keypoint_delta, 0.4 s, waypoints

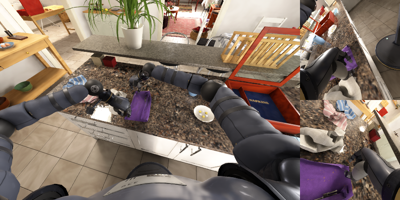R -101 506 491, -1 100 0, -84 -1 54, 20, tips 15 22 124, 16 71 126, 6 43 74, -10 41 66, -22 39 59. L -144 508 291, 0 100 1, -99 0 12, 13, tips 13 -27 124, 19 -66 126, 6 -43 75, -10 -41 66, -21 -39 59. Base. Head -6 52. Camera 546, 0 78 62, 100 0 0

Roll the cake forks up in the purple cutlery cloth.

R500510500496500503503500499t500501500i500500500m500500500r500500500l500500500 L500509500504501500496501501t502499501i498501500m500500500r500500500l500500500 B500500500
